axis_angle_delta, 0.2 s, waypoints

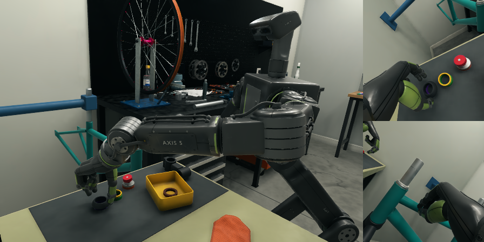R 526 -92 18, 62 36 -70, 61 33 72, 0, tips 14 41 124, 21 51 126, 4 50 125, -12 51 122, -28 53 109. L 575 329 40, 2 -2 -100, -82 57 -3, 53, tips 15 -13 125, 24 -80 125, 6 -81 126, -10 -40 66, -21 -39 59. Base. Camera 414 896 414, -6 -96 -28, -100 4 6

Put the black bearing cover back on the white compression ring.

right position: 0.0 0.0 0.0; rotation: 1.00 0.04 0.03 0.1; thumb: 0.0 0.2 -0.1; index: -0.1 -0.3 -0.1; middle: 0.0 -0.1 0.0; ring: 0.0 0.0 0.0; little: 0.0 0.1 0.0
left position: -0.1 0.0 -0.5; gripper: 5.3; thumb: 0.0 0.0 0.0; index: 0.0 0.0 -0.1; middle: 0.1 0.0 0.0; ring: 0.0 0.0 0.0; little: 0.0 0.0 0.0
base: 0.0 0.0 0.0
